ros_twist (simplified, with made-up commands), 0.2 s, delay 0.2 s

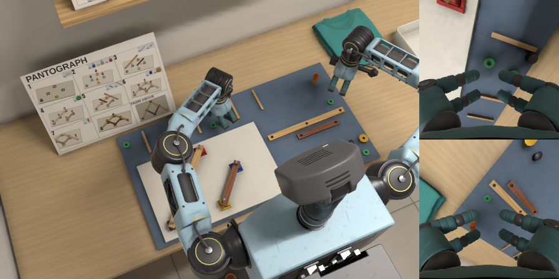R 465 -382 955, 0 1 -100, -69 72 1, 28, tips 19 -22 109, 19 22 109, -19 23 109, -19 -22 109. L 548 8 867, 0 1 -100, 95 30 0, 25, tips 18 20 109, 19 -21 109, -19 -21 109, -19 21 109. Base. Camera -139 309 2242, 41 -16 -90, -39 -92 -1

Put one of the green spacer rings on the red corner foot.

right_twist: {linear: {x: 0.000, y: 0.002, z: 0.001}, angular: {x: 0.00, y: 0.00, z: 0.00}}
right_gripper: {position: 0.028}
right_thumb: {thumb_x: 0.000, thumb_y: 0.000, thumb_z: 0.000}
right_index: {index_x: 0.000, index_y: 0.000, index_z: 0.000}
right_middle: {middle_x: 0.000, middle_y: 0.000, middle_z: 0.000}
right_ring: {ring_x: 0.000, ring_y: 0.000, ring_z: 0.000}
left_twist: {linear: {x: 0.000, y: 0.000, z: 0.000}, angular: {x: 0.00, y: 0.00, z: 0.00}}
left_gripper: {position: 0.025}
left_thumb: {thumb_x: 0.000, thumb_y: 0.000, thumb_z: 0.000}
left_index: {index_x: 0.000, index_y: 0.000, index_z: 0.000}
left_middle: {middle_x: 0.000, middle_y: 0.000, middle_z: 0.000}
left_ring: {ring_x: 0.000, ring_y: 0.000, ring_z: 0.000}
cmd_vel: {linear: {x: 0.000, y: 0.000}, angular: {z: 0.00}}
